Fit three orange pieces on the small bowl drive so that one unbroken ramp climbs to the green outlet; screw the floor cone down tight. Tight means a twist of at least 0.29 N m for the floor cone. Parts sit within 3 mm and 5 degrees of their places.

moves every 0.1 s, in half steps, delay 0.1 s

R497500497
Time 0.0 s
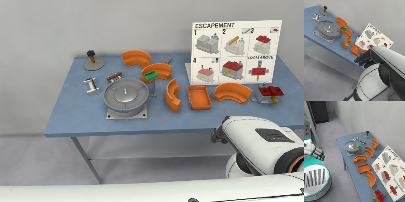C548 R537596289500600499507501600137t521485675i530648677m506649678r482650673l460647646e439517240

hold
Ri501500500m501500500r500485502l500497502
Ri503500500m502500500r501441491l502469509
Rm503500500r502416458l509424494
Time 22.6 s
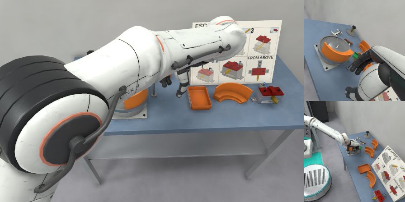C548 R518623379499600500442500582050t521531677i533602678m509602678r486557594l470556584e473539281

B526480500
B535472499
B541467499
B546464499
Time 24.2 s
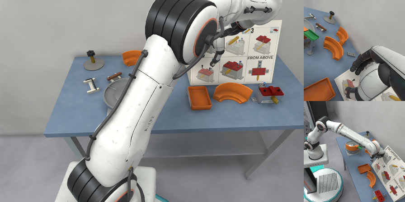C548 R558622425499600500443500582050t521531677i533602678m509602678r486557594l470556584e512538326

R512498491500508500500
R526494486500516500500
R540496482501524498500
R550500479501530498500
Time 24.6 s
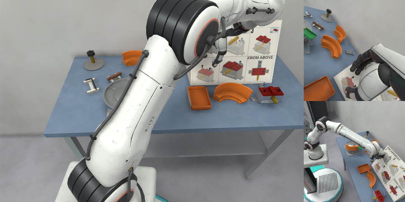C548 R563622423499600500450500587050t521531677i533602678m509602678r486557594l470556584e512537324

R555510477501532498500
R557522478501534498500
R559536477501536498500
R556546475501534498500
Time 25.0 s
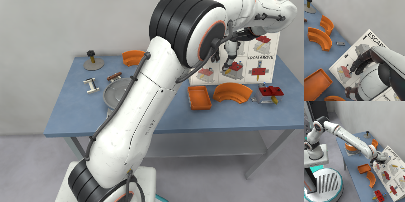C548 R575626419499600500473500596050t521531677i533602678m509602678r486557594l470556584e514537321

R550556478499530496500
R543558481499526496500
R531552485501518498500
R516540491501510496500
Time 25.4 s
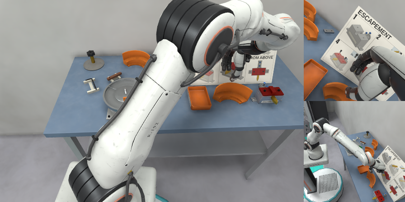C548 R586637415499600499495501600050t521531677i533602678m509602678r486557594l470556584e518539321

R504522495501506496500
hold
R499498497
hold
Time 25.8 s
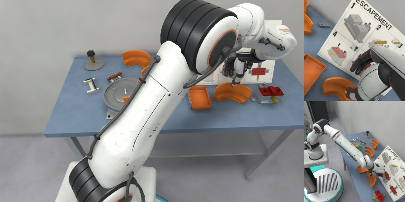C548 R588641415500600500499500600050t521531677i533602678m509602678r486557594l470556584e518539321

R497502497t500503500i500497500m500497500
R497512497t500506500i500495500m500495500
R499524497m500494500
R499534497t500505500i500495500m500494500
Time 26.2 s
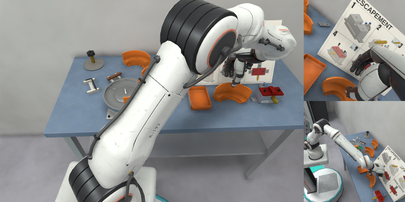C548 R588643414500600500498500600042t521535677i533598678m509599678r486557594l470556584e519539321

R499534497t500504499i500498500m500498499
R497530497t501512497i500494499m500494498r500501497l500500497
R498524495t500502500i500499500m500498500r500501500l500499500
R499516497t500506499i500496499m500496499r500501498l500500498
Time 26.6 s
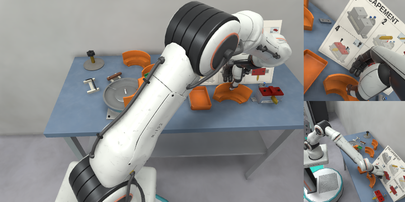C548 R588650414500600500498500600028t522544675i533593678m509593677r486557592l470556583e520541323

R499504497t499494502i500502501m500502501r500500502l500500502
hold
hold
Rt500498500
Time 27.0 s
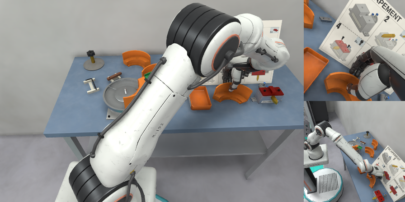C548 R589652414500600500498500600032t521541677i533594678m509593678r486557593l469556584e521542323

Rl501500500
R496500499t500507500i500494500m500495500
R496504499498502499500t500506500
R496506499i500493500m500495500
R496506499t500505500i500493500m500495500
